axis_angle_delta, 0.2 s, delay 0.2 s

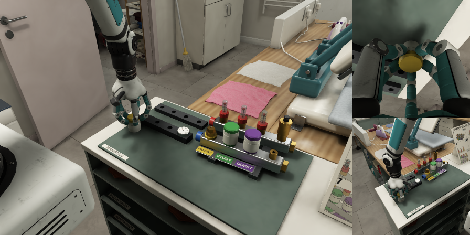R 559 195 56, 0 0 -100, 57 82 0, 35, tips 0 -26 146, 24 -8 146, 15 20 145, -15 22 146, -25 -8 146. Base. Camera 40 -318 538, 69 46 -56, 53 -85 -3

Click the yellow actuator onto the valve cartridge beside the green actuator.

position: 0.8 -5.0 5.2; rotation: 0.41 -0.91 -0.01 0.1; gripper: 2.0; thumb: 0.0 1.7 -0.9; index: -2.2 0.7 -1.3; middle: -1.3 -1.8 -1.2; ring: 1.3 -2.0 -1.3; little: 2.2 0.7 -1.3
base: 0.0 0.0 0.0
